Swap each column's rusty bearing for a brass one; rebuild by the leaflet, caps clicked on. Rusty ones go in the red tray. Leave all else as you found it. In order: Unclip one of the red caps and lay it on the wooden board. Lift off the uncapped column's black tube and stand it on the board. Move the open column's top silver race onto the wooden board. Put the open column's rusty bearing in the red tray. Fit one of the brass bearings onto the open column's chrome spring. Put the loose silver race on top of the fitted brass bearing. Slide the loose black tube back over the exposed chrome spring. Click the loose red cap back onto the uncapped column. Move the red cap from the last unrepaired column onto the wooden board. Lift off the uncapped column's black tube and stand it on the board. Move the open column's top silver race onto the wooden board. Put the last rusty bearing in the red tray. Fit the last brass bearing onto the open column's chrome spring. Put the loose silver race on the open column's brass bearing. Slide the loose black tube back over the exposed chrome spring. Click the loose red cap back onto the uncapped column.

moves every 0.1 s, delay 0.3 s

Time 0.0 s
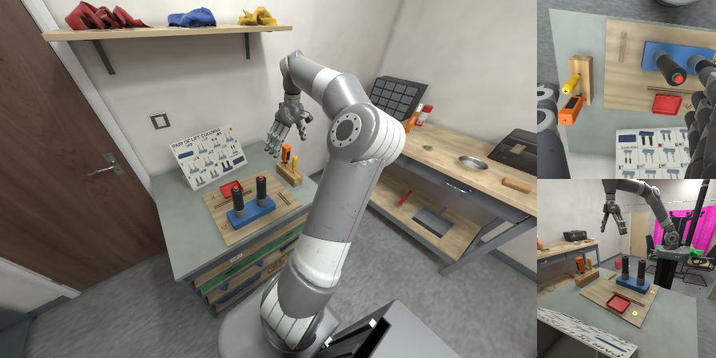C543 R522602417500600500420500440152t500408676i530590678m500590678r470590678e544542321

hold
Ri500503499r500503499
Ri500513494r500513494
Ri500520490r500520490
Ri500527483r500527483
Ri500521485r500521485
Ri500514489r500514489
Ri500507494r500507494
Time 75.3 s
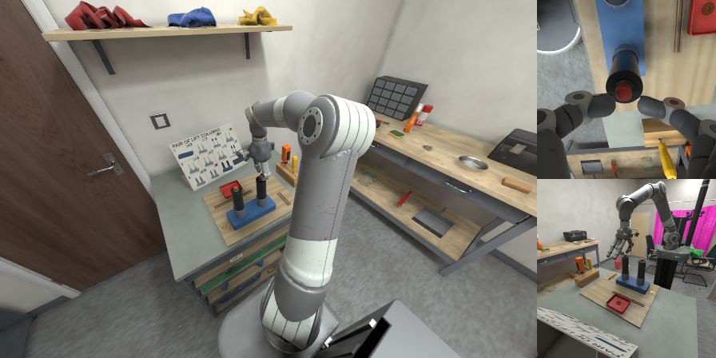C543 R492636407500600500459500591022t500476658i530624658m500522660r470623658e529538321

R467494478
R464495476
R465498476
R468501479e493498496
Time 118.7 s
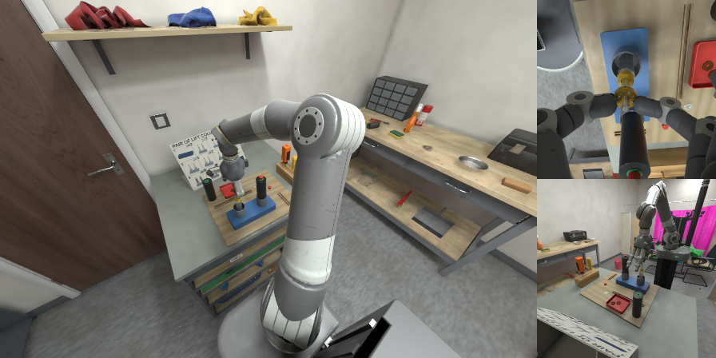C543 R465646389500600500459500591017t500478658i530601673m500518660r470610669e527538322

R501482504t500496500m500504500r500500501
R502481509t500497500i500510495m500504500r500506496
R504485521i500516491m500503500r500510493
R507492534i500514491r500506495e505514523
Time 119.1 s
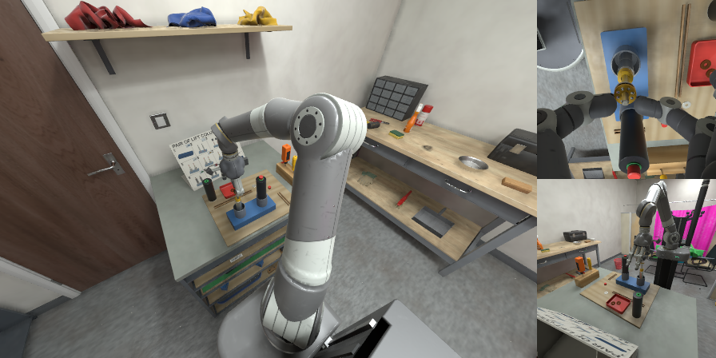C543 R465643389500600500459500591018t500477658i530600673m500519660r470610669e526537320

R509502543i500513490r500506495e505520532
R511510547i500510493r500508493e502523535
R510516546r500510492e500525535
R509521544i500504497e499527533
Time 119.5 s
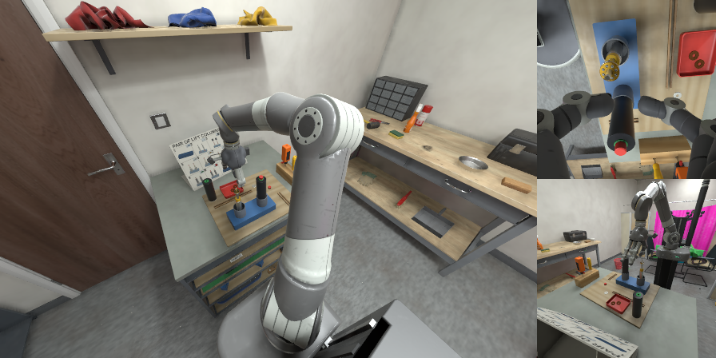C543 R467636398500600500458500591025t500474658i530614665m500523660r470616664e527539325

R508526542
R508531539r500501499
R507534536
R507537533
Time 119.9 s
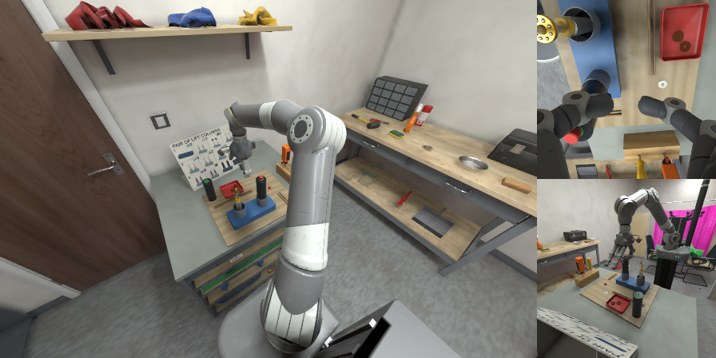C543 R472643418500600499459501591026t500474658i530624658m500523660r470623658e527551340

R506540530
R506542527e499533522
R505544524
R504545521
